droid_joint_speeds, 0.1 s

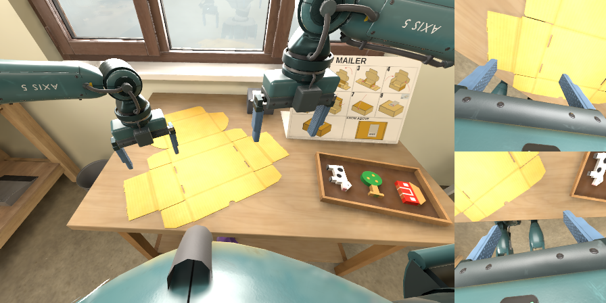R joints 107 47 -88 116 -73 98 -109, 381 -169 1011, 0 0 -100, 0 -100 0, 110. L joints 107 33 -113 99 -78 75 -101, 466 137 892, 0 0 -100, 31 -95 0, 110. Torso joints 327. Base. Head -8 46. Camera 109 -11 1256, 69 -10 -72, -14 -99 0

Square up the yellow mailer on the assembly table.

[-0.14, -0.07, -0.07, -0.18, -0.17, -0.07, -0.23, 0.17, -0.13, 0.00, -0.06, 0.02, -0.13, -0.12, 0.04, 0.36, -0.001, 0.000, 0.000, 0.00, 0.00, 0.00]
